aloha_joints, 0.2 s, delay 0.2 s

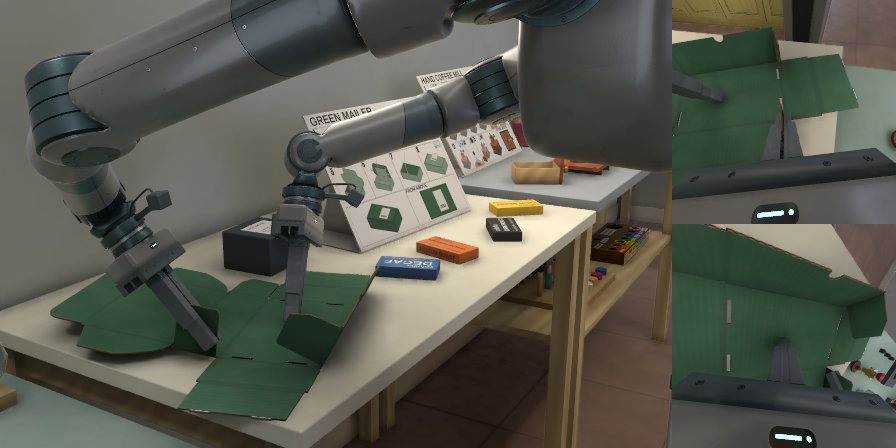R joints 63 15 -90 74 91 -65 20, 567 43 795, -23 37 -90, -49 75 43, 0. L joints 69 31 -100 61 118 -82 55, 558 208 811, -52 -33 -79, -53 85 1, 2. Torso joints 803. Base. Camera -336 817 1278, 69 -67 -27, -70 -72 -2
[1.196, 0.536, -1.747, 1.066, 2.052, -1.437, 0.966, 0.02, 1.094, 0.269, -1.577, 1.289, 1.587, -1.130, 0.347, 0.00, 0.803, 0.000, 0.000, 0.000]

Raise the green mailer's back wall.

[1.370, 0.640, -1.966, 1.667, 1.511, -1.077, 1.605, 0.00, 1.078, 0.259, -1.587, 1.265, 1.578, -1.123, 0.337, 0.00, 0.801, 0.000, 0.000, 0.000]
